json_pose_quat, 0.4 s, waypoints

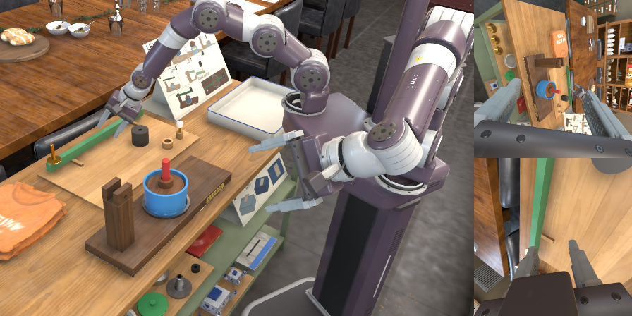R 541 -523 130, 43 -29 -86, -70 50 -52, 47. L 500 221 453, 44 -68 -59, 1 -65 76, 94. Base. Camera 914 716 947, -47 -67 -58, -85 52 9
{"right": {"position": [0.541, -0.523, 0.130], "rotation": [0.127, -0.441, 0.856, -0.236], "gripper": 0.047}, "left": {"position": [0.500, 0.221, 0.453], "rotation": [0.405, 0.886, 0.097, 0.206], "gripper": 0.094}, "base": [0.000, 0.000, 0.000]}

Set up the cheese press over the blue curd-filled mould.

{"right": {"position": [0.545, -0.575, 0.113], "rotation": [0.086, -0.295, 0.923, -0.231]}}
